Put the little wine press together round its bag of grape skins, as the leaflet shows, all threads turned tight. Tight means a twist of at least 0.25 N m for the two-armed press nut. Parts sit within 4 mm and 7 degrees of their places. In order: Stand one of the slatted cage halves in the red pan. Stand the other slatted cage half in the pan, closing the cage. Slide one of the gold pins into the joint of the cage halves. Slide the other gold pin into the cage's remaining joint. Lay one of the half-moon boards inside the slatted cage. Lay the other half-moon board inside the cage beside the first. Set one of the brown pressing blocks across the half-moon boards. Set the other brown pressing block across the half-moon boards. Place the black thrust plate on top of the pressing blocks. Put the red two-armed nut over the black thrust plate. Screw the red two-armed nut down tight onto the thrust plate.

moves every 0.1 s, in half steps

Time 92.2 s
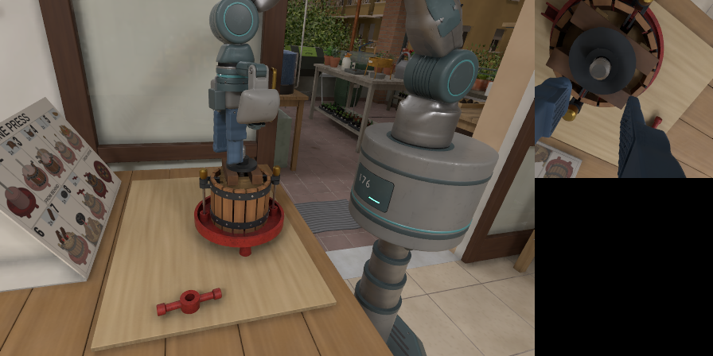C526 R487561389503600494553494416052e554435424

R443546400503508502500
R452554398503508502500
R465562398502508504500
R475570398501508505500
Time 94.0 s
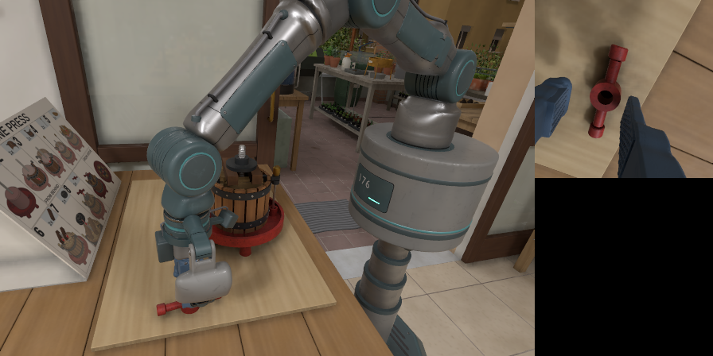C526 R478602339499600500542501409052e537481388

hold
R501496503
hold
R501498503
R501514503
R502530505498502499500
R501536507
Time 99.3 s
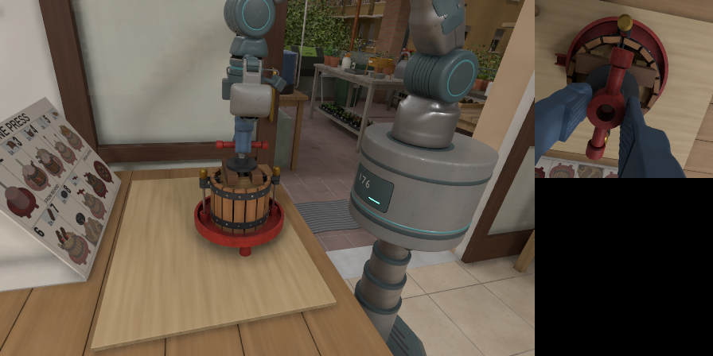C526 R492557399499600500507500400033e560430427

R485498504500608500500
R486498507500610500500
R488498509500612500500
R490498512500604500500
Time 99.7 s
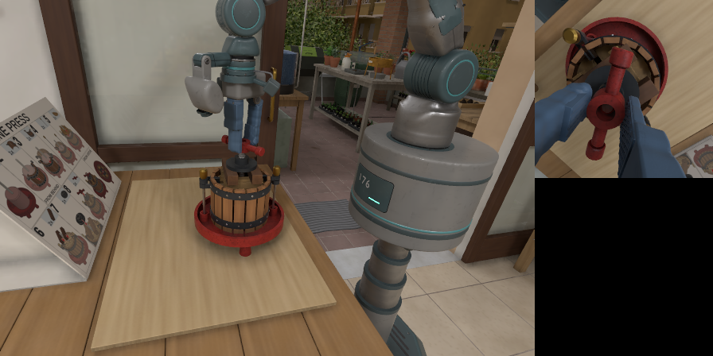C526 R489557400500600500431500428033e557432427

R496498508500564500500
R499498504502522501500
hold
hold
R502498501500500500511
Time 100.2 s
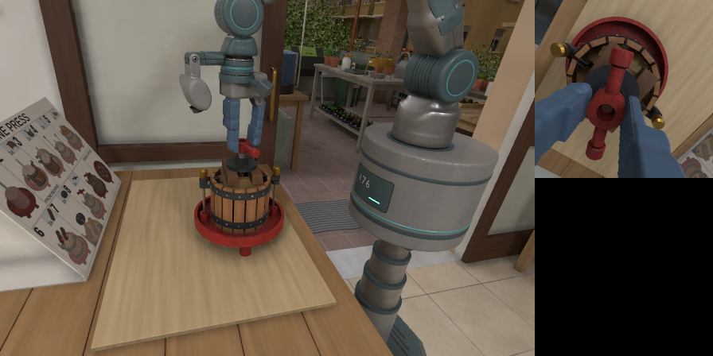C526 R489557401500600500419500442033e557432428

hold
hold
hold
R500498503500498500540
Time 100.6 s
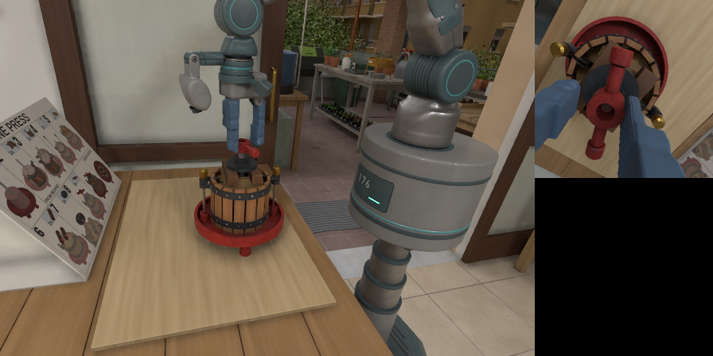C526 R489557401500600500419500442049e557432428

R490496510500498500540
R478494521499500502532
R467494535
R461494544
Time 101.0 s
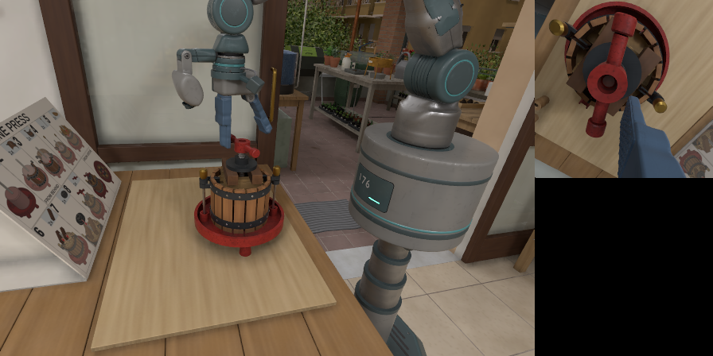C526 R483556406500600500419499442090e555433430

R468496541
R483496534
R511498540500494500500
R538498547502488501500
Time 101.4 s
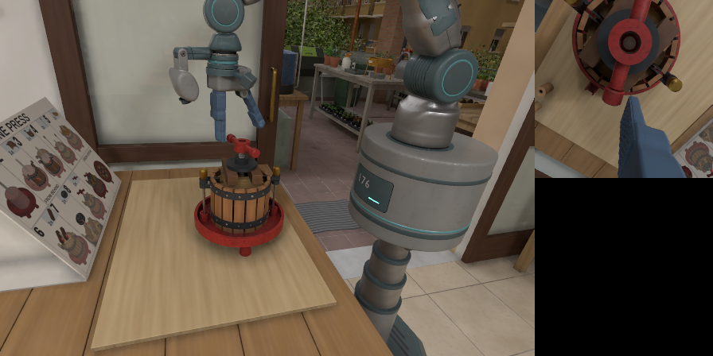C526 R481556415500600499421499439090e553433434

R566498542502484501500
R586498527500482500500
R589498499500482500500
R582498472501482499500
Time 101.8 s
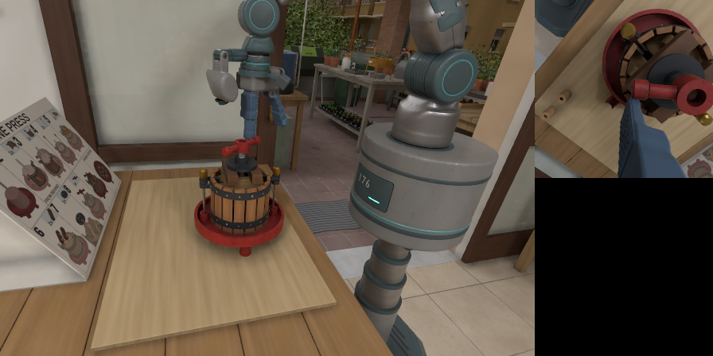C526 R498556419499600499429499429090e563426437

R570498448501482499500
R558498433501482499500
R536498421500480500500
R516500413499480498500
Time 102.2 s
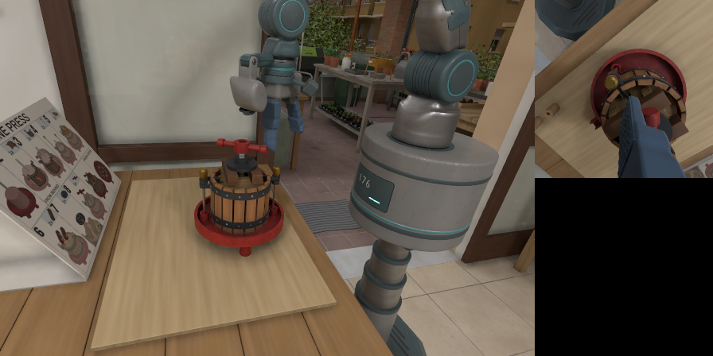C526 R508556403499600500440499420090e570424431

R482500415499482498500
R451498425499482498500
R427498453499480498500
R414500483498480501500
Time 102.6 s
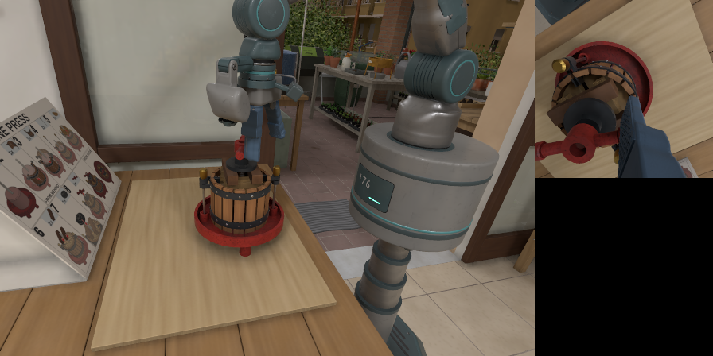C526 R497557390500600501453501412090e562430423

R413498513498482501500
R420498533498482501500
R428498552498482501500
R440498568499482503500
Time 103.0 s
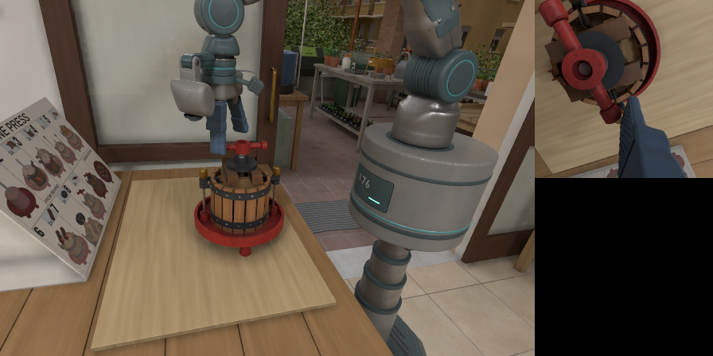C526 R479557397500600500465500406090e552436425

R468498583499482503500
R500498591501482502500
R535498585501482502500
R562498568500480500500
